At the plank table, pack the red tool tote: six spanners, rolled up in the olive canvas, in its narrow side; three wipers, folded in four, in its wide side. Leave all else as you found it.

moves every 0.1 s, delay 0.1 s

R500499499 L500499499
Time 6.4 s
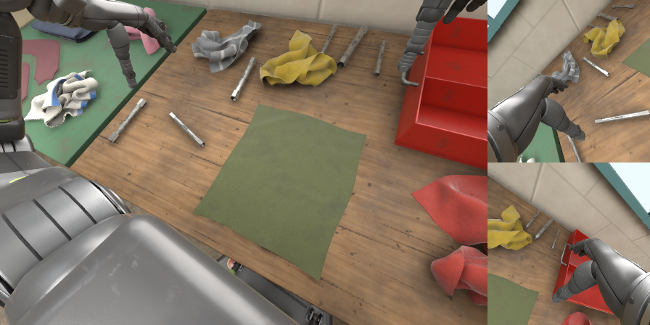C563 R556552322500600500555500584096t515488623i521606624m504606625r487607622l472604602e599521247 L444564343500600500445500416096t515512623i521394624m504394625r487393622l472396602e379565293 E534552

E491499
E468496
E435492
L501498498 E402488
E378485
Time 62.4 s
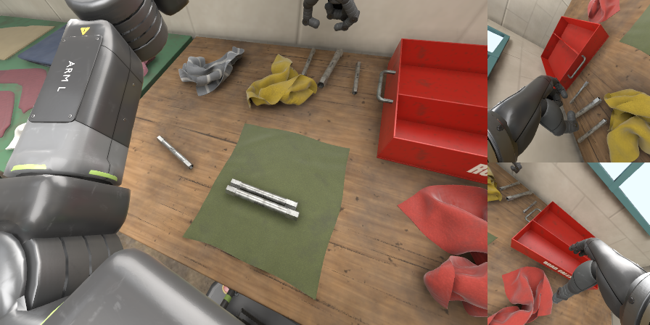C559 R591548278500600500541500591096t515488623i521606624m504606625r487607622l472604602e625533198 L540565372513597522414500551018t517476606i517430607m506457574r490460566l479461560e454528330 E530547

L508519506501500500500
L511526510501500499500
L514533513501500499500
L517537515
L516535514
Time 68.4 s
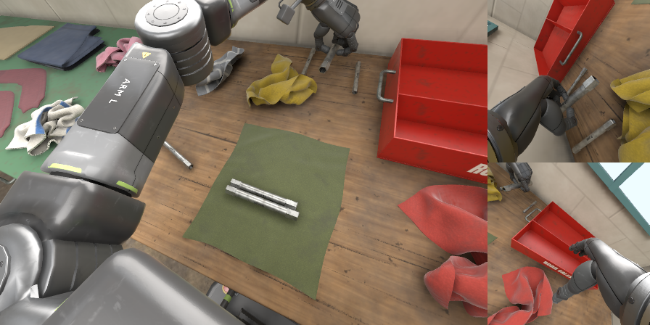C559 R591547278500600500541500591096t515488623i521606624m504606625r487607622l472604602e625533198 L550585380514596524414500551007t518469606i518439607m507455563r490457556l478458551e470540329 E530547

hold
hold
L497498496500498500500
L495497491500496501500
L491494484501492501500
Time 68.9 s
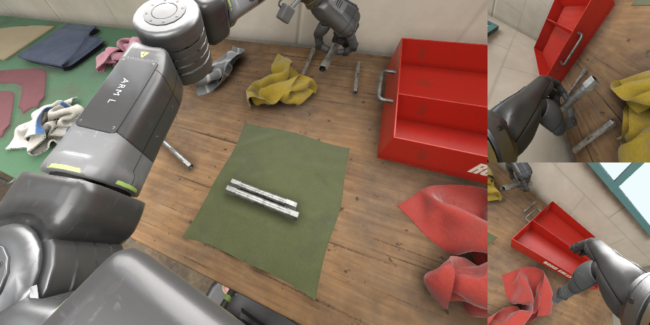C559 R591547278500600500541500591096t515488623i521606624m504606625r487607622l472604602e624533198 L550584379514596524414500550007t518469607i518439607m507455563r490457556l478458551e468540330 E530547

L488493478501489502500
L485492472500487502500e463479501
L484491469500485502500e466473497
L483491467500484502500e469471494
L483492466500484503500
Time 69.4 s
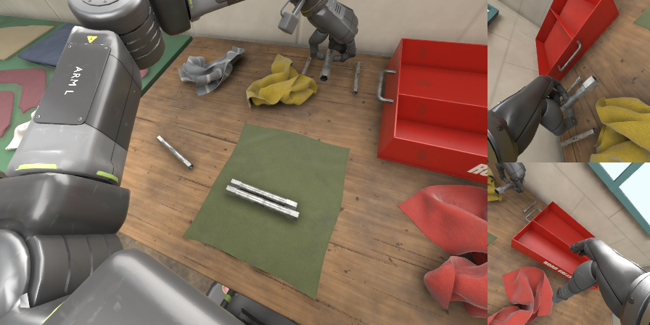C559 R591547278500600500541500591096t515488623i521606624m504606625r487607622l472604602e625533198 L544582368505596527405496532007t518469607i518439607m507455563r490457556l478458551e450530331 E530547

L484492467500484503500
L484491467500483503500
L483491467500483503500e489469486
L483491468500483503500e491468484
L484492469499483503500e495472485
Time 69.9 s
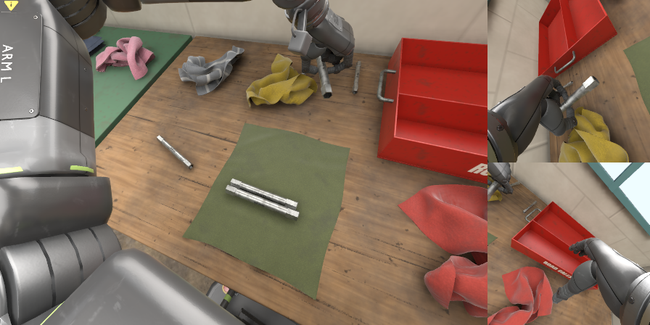C559 R591547278500600500541500591096t515488623i521606624m504606625r487607622l472604602e625533198 L534578351492596528400491503007t518469607i518439607m507455563r490457556l478458551e439514325 E530547

L484495469499483503500e496481489
L484498470499483502500e496489493
L485501472499483502500e498492495
L485502474499483502500e500497498
L486504474498483502500e502498499
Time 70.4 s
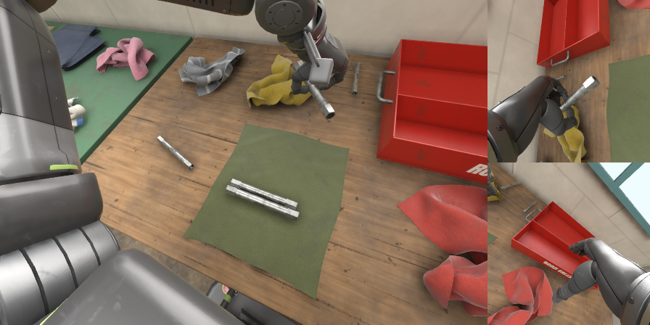C559 R591548278500600500541500591096t515488623i521606624m504606625r487607622l472604602e625533199 L526577336481595523405487473007t518469607i518439607m507455563r490457556l478458551e436505320 E530547

L486504474498483502500
L486504473498483502500
L485504474499484502500
L485505474498484502500
L485505475498483502500e508498500
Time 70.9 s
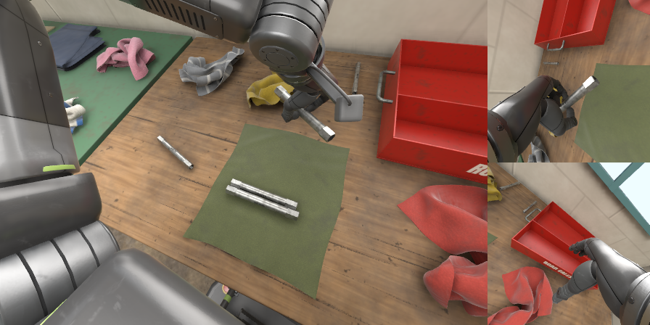C559 R591548278500600500541500591096t515488623i521606624m504606625r487607622l472604602e625533199 L518580322472595514417483446007t518469607i518439607m507455563r490457556l478458551e438502318 E530547

L485505474498483502500e510501501
L485506474499483502500
L485505475499484502500
L485504474498484502500
L485505474498484501500
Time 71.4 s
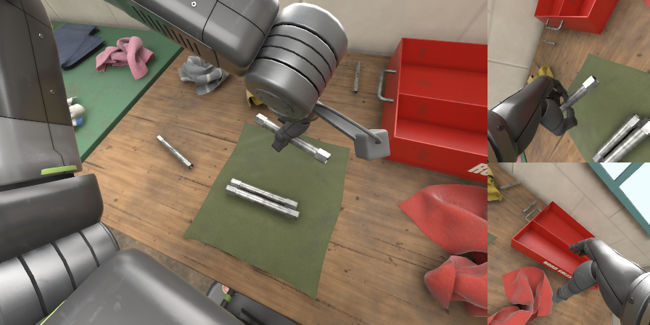C559 R591547278500600500541500591096t515488623i521606624m504606625r487607622l472604602e625533199 L510582309466594502437479425007t518469607i518439607m507455563r490457556l478458551e443499316 E530547

L486507476499485501500
L487509478499487502500
L489511481499491501500e515496497
L490514484499494501500e514499499
L492515488e513502501
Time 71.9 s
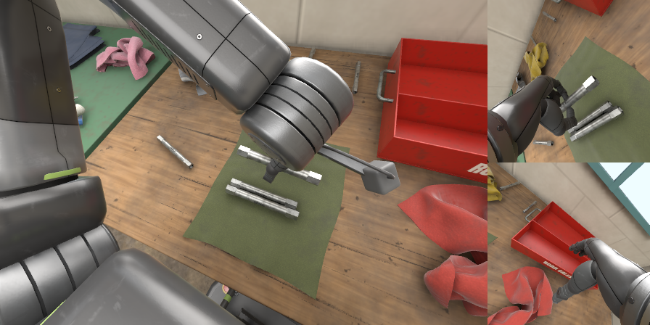C559 R591548278500600500541500591096t515488623i521606624m504606625r487607622l472604602e625533199 L504587297465593492458477413007t518469607i518439607m507455563r490457556l478458551e450497314 E530547

L495514492
L496509495
L497506496
hold
hold
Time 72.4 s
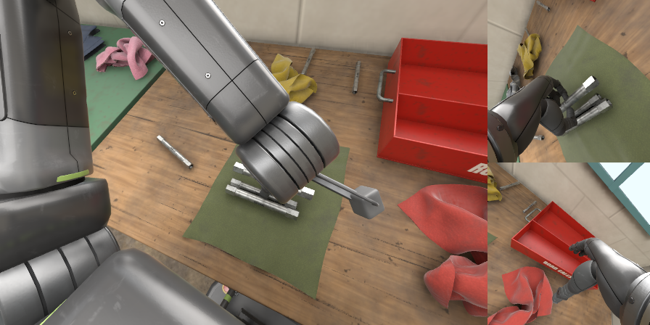C559 R591547278500600500541500591096t515488623i521606624m504606625r487607622l472604602e625533199 L501593293465593491460476412007t518469607i518439607m507455563r490457556l478458551e456498315 E530547

hold
hold
hold
L499500500
hold
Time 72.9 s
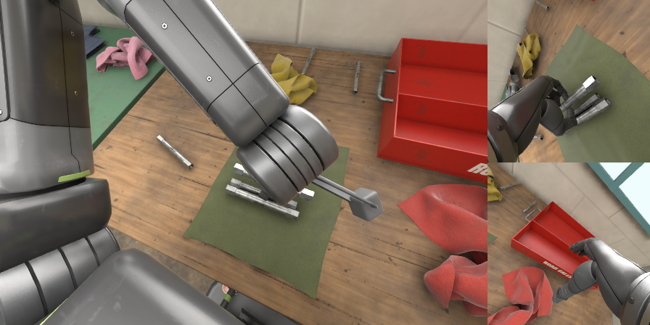C559 R591547278500600500541500591096t515488623i521606624m504606625r487607622l472604602e625533199 L501594292464593491460476412007t518469607i518439607m507455563r490457556l478458551e456498315 E530547

L499499500
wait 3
L499500500
L499501500
L499503499
L499504499
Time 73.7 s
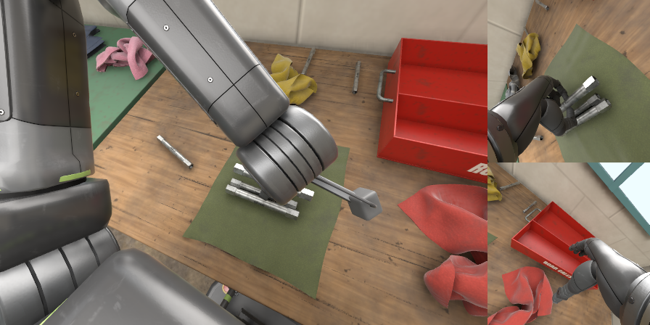C559 R591547278500600500541500591096t515488623i521606624m504606625r487607622l472604602e625533199 L501594293464593491460476412007t518469607i518439607m507455563r490457556l478458551e456498315 E530547

L499503499
L499502500t500496498i500505498
Lt500499499i500502499
Lt500501500i500499500
Lt500502501
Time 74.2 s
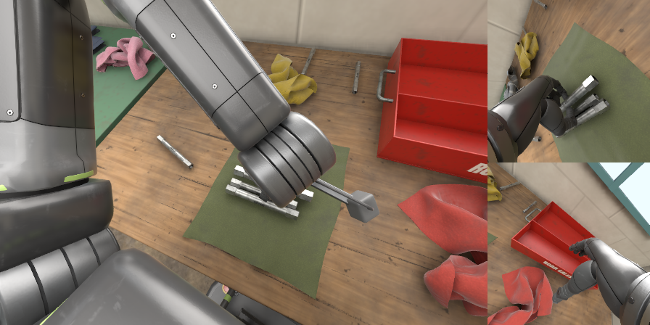C559 R591547278500600500541500591096t515488623i521606624m504606625r487607622l472604602e625533199 L501596293464593491460476412007t518469606i518438608m507455563r490457556l478458551e457499316 E530547

Lt500503500i500499499
Lt500503501i500498500
Lt500505502i500495500m500501502r500501501l500501501
Lt499504500m500501505r500502504l500500503
Lt499504500i499497500m500500506l500501504
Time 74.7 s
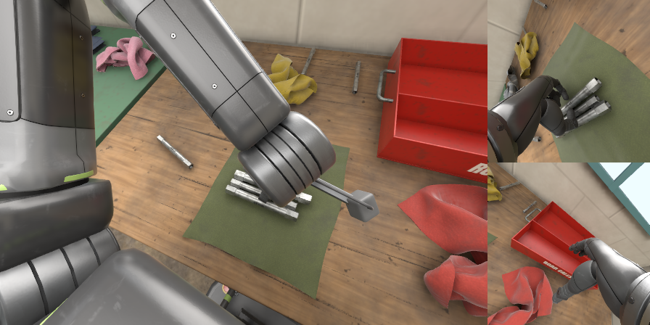C559 R591547278500600500541500591096t515488623i521606624m504606625r487607622l472604602e625533199 L501596293465593491460476412013t518473607i518434608m507455563r490458556l478458551e457499316 E530547

Li499499500m500500506r500501507l501502506
Lt500500499m500500505
Lt500499500m500501505r500500504l501500502
Lr500500502l500500501
Lt500499500l500500501
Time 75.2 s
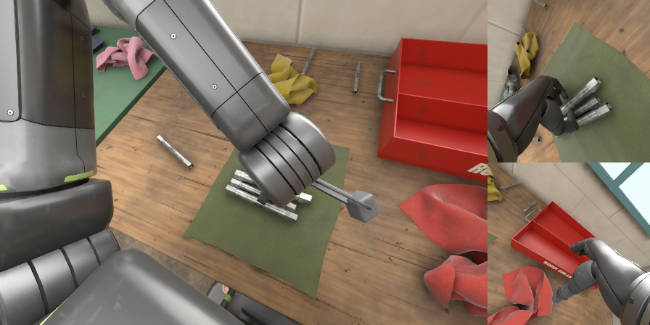C559 R591547278500600500541500591096t515488623i521606624m504606625r487607622l472604602e625533199 L501596293464593491460476412017t517476606i517432608m507456572r490460564l478460558e457499316 E530547

Lr500500501
hold
hold
L499497500l501501501
L499494500
L500489501
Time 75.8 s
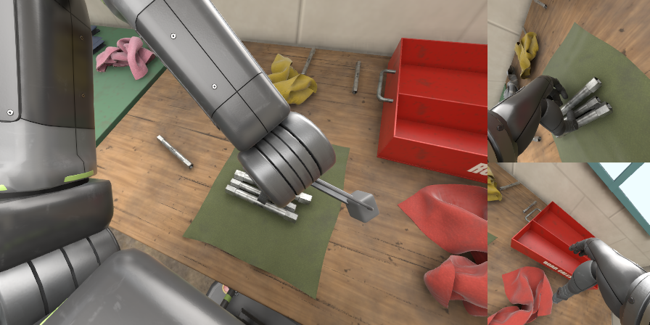C559 R591547278500600500541500591096t515488623i521606624m504606625r487607622l472604602e625533199 L501596293464593491460476412015t517475606i517432608m507456574r490460566l478461559e457499316 E530547

L500485504500501499500
L502482510501505499500
L505482515501508499500i500501500
L508483522501512499500
L509485528501515498500e474505503
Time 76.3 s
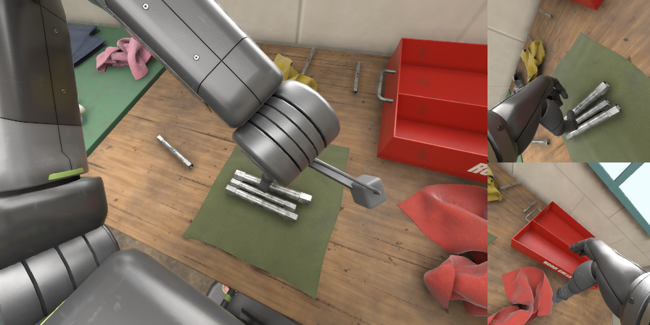C559 R591547278500600500541500591096t515488623i521606624m504606625r487607622l472604602e625533199 L503589297465593494454477414015t517474606i517432608m507456574r490460566l479461560e450497315 E530547

L510486532502517498500e474506503
L511486532502518498500e476508504
L511487532502519498500t500499500e477511505
L511487533502518497500e478512505
L511487533503518497500
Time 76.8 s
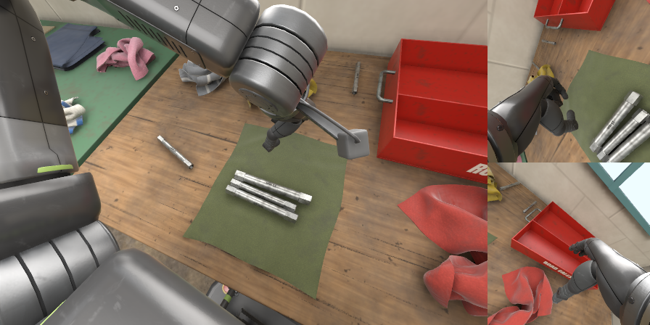C559 R591548278500600500541500591096t515488623i521606624m504606625r487607622l472604602e625533199 L509582313468594506430480432015t517474606i517433608m507456574r490460566l479461560e437501317 E530547

L511486533503518498500
L511487533502519498500
L511488533502519497500
L510490535502519497500e490514505
L510493536502518497500e494513505
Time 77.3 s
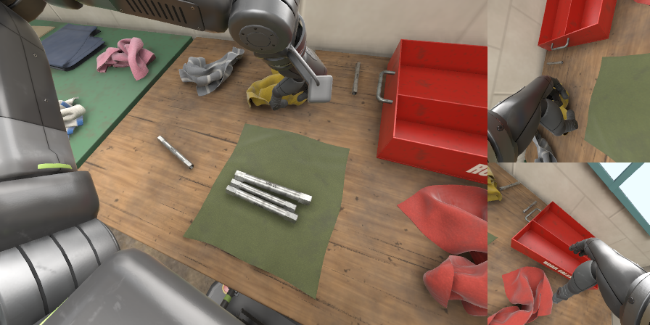C559 R591548279500600500541500591096t515488623i521606624m504606625r487607622l472604602e625533199 L516576331476595518411486458014t517474606i517433608m507456574r490460566l479461560e429509320 E530547

L511497538501518497500e497517508
L512500540501519497500e502521511
L512502542501519497500e506522512
L512504543501519496500e511524513
L511505542500518496500e515524513
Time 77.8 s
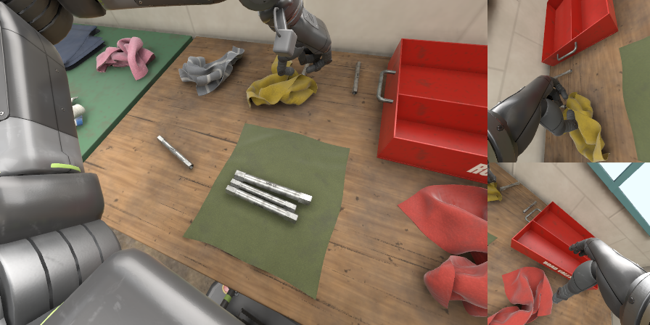C559 R591548278500600500541500591096t515488623i521606624m504606625r487607622l472604602e625533199 L523575352488596526401491489014t517474606i517433608m507456574r490460566l479461560e428517324 E530547

L511505542500518497500
L512505542501519497500
L512505542501519496500
L511507541501517496500
L511509539501515497500
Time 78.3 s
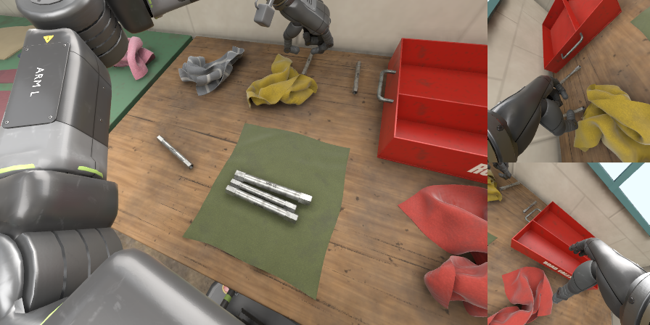C559 R591547278500600500541500591096t515488623i521606624m504606625r487607622l472604602e625533198 L530578374503596526402497522014t517474606i517433608m507456574r490460566l479461560e439531330 E530547

L511514533501511498500
L510517527501508499500
L507519520
L506518514
L503514510
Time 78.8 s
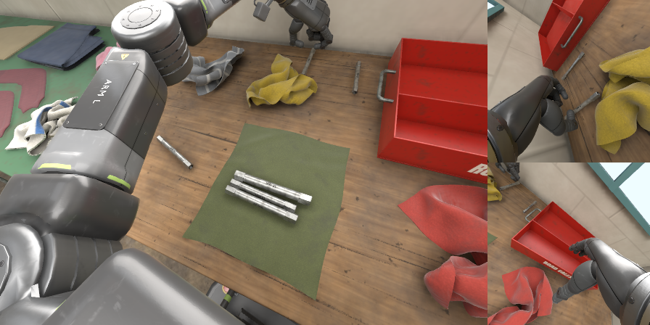C559 R591547278500600500541500591096t515488623i521606624m504606625r487607622l472604602e624533198 L536586390511596525408500539014t517474606i517433608m507456574r490460566l479461560e461542331 E530547

L502509505
L500503502
hold
hold
hold
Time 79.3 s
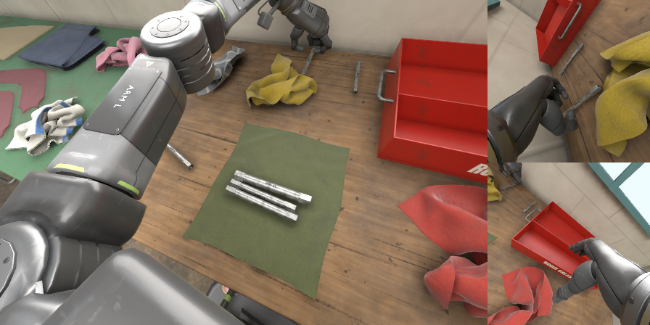C559 R591547278500600500541500591096t515488623i521606624m504606625r487607622l472604602e625533198 L538591393510596526408500539014t517474606i517433608m507456574r490460566l479461560e469545330 E530547

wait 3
L499498498
hold
hold
L498499498
hold
L499500498
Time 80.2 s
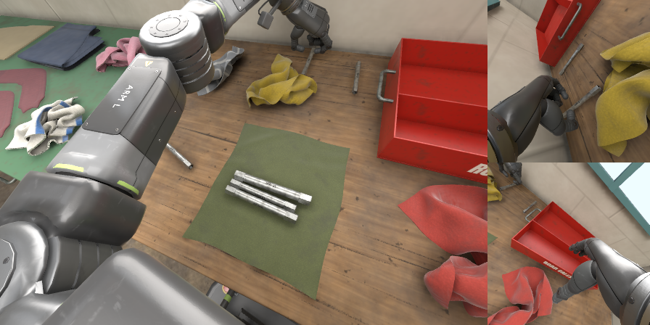C559 R591547278500600500541500591096t515488623i521606624m504606625r487607622l472604602e625533198 L538591393510596526408499539014t517474606i517433608m507456574r490460566l479461560e468545330 E530547

L499503499
L499507499
L499511499
L500512498
L499512498
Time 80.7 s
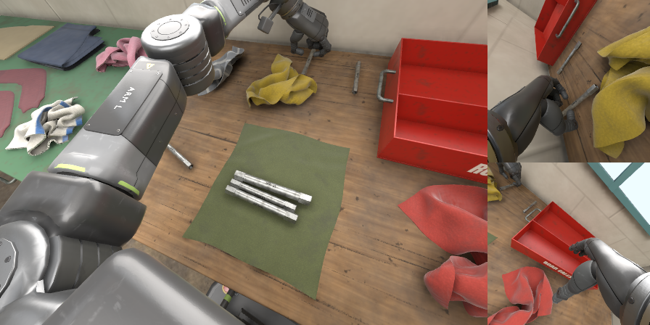C559 R591547278500600500541500591096t515488623i521606624m504606625r487607622l472604602e625533198 L538594393510596526408499539014t517474606i517433608m507456574r490460566l479461560e468546330 E530547

L499510499
L499508499
L499505498
L498503499
L498501499
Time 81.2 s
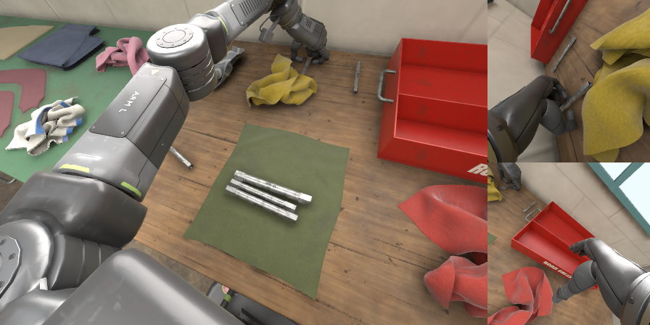C559 R591547278500600500541500591096t515488623i521606624m504606625r487607622l472604602e624533198 L538599393510596526408500539014t517474606i517433607m507456574r490460566l479461560e468549330 E530547

hold
hold
Lt501495500i501504501
hold
Li500504501
Lt500498500i500505500
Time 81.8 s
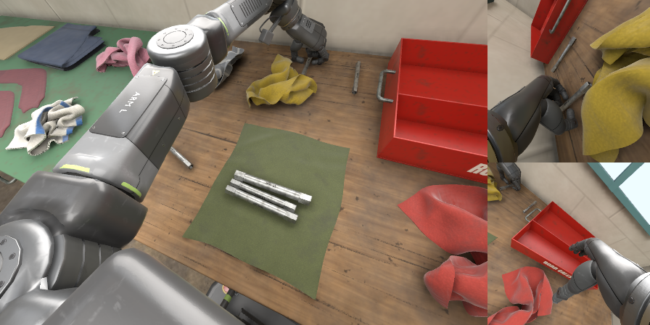C559 R591548278500600500541500591096t515488623i521606624m504606625r487607622l472604602e625533198 L538599393511596526408500539009t518470606i518435607m507456574r490460566l479461560e469550330 E530547

L498501499
Lt500498500i501505500
L498501499t500498500i500504501
Li500499501
Lt500500499i500501499l500500499
Lt501497498i501503498m500500497r500500497l500500498
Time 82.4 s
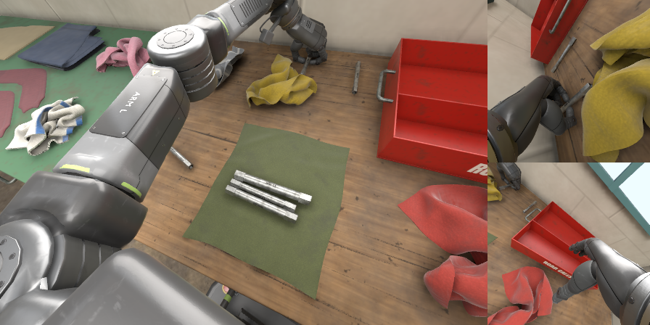C559 R591547278500600500541500591096t515488623i521606624m504606625r487607622l472604602e625533199 L538599393511596526408500539004t517467607i518441608m507456574r490460566l479461560e469550330 E530547

Ll501500497
Li500504499m500500497r500500497
Lt500497499i500504499m500500497r500500497l501499497
Lm500500497r500500497
Li501504499m500500497r500500497l500500498
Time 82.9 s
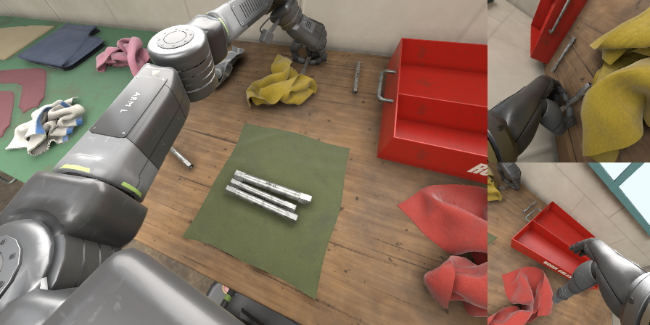C559 R591547278500600500541500591096t515488623i521606624m504606625r487607622l472604602e625533198 L538599393511596526408500539003t518467606i518441607m507456570r490460562l479461556e469550330 E530547

Lm500500497r500500497l500500498
L498500499t500496499m500500497l500500498
L498499499
L498496499m500500497r500499498l500499498
L498494499
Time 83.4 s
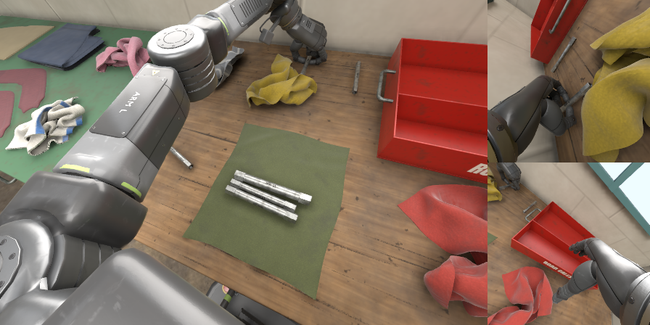C559 R591547278500600500541500591096t515488623i521606624m504606625r487607622l472604602e625533198 L538599393510596526408500539003t518466606i519441607m507456565r490460558l479460553e469550330 E530547

L498490498t500498499i500503499m500499499l500499499
L498488497t500499499i500502499m500500501r499499501l500499501e499492500
L499484496m500500503r499499502l500500502e497490500
L498482495m500500503e494490501
L498481493i500503499m500500503r500500502l501501502e491490502
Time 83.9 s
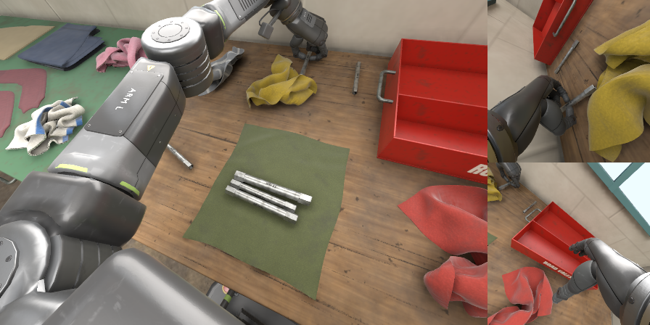C559 R591547278500600500541500591096t515488623i521606624m504606625r487607622l472604602e625533198 L538595393510596526408499539002t518466606i518442607m507456565r490458558l478459553e467546330 E530547

L498479493e491489501
L498480493e493491500
L497483493e495492501
L498488495t500497499
L498491497i500504498m500500499r500500499l500500499
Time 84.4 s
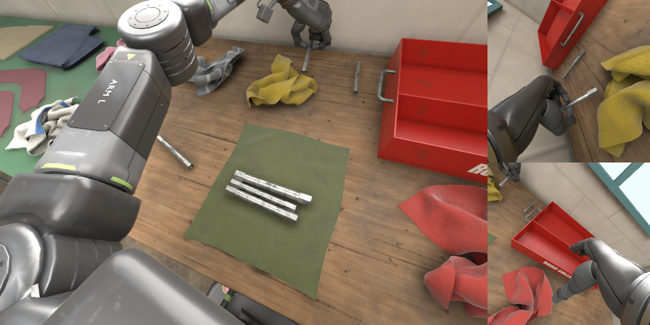C559 R591547278500600500541500591096t515488623i521606624m504606625r487607622l472604602e625533198 L537585390510596526408499539002t518466606i518442608m507456567r490459560l479460554e462541331 E530547

Li501504498m500500498r500499498l500499499
Lt500496498m500500497l500499498
Li501504498r500499498
Li501505498m500499498r500499498l500499498
hold
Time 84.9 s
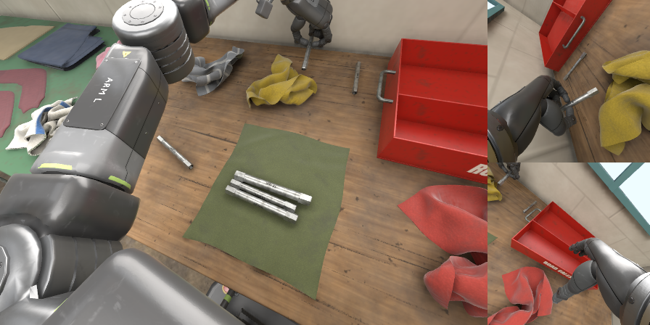C559 R591548278500600500541500591096t515488623i521606624m504606625r487607622l472604602e625533198 L537584389510596526408499539002t518466606i519442608m507456565r490458558l478459553e461540331 E530547

L499498496
L498497492500498500500
L495495486500494501500
L493494478500491502500
L492492470500488502500
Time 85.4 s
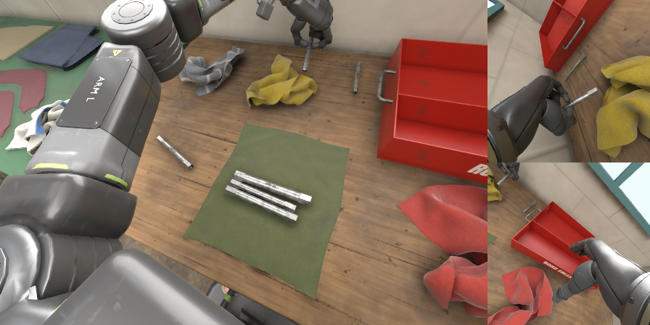C559 R591548278500600500541500591096t515488623i521606624m504606625r487607622l472604602e624533198 L536583387509596526406499535002t518466606i519442608m507455564r490457557l478458551e456538332 E530547

L491492464500486502500e466476496
L490491461500485503500
L490491459500484503500
L490491459500484503500
L490491460499484503500
